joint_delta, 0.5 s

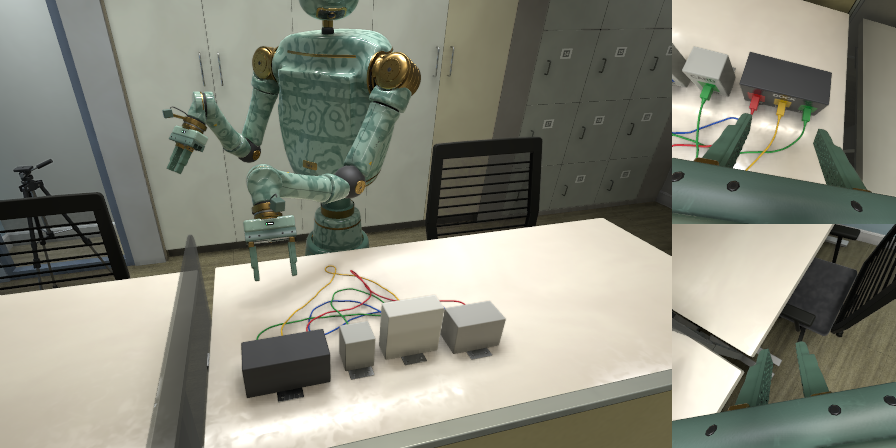R joints 14 14 -3 134 56 -127 57, 458 -261 273, 64 0 -77, 0 -100 1, 27. L joints 31 -7 -8 85 -2 -108 88, 570 256 179, 41 50 -76, 77 -64 0, 70. Torso joints 394. Base. Camera 1051 785 685, -70 -53 -48, -60 80 0

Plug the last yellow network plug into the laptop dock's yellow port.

done
